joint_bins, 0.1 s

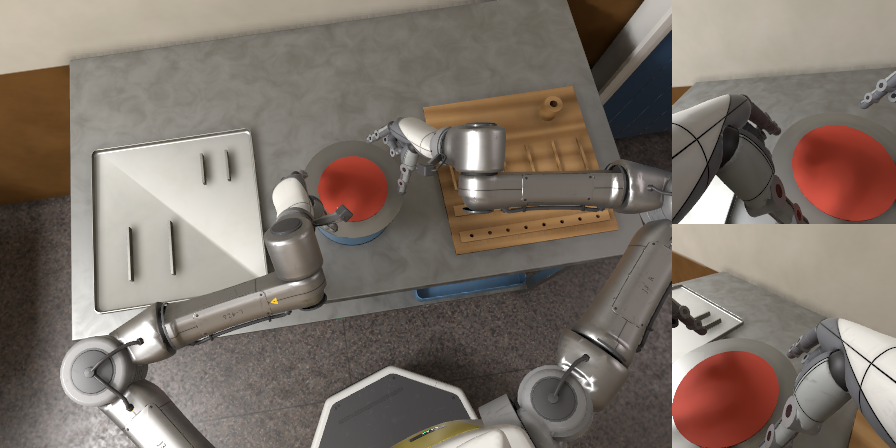R joints 72 83 -59 130 73 -56 83, 604 -215 165, 0 43 -90, 100 -2 -1, 73, tips 9 -10 133, 17 112 134, 7 47 81, -11 43 71. L joints 88 42 -68 123 56 -81 115, 598 -66 165, 2 -42 -91, -100 -9 1, 73, tips 9 11 133, 16 -111 135, 7 -47 80, -11 -44 71. Torso joints 542. Base. Camera 261 50 1138, 27 -12 -95, -45 -89 -2

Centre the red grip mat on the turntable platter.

130 134 131 127 139 127 120 181 128 128 128 128 128 128 128 128 128 128 128 128 130 134 133 132 135 126 126 180 128 128 128 128 128 128 128 128 128 128 128 128 128 128 128 128
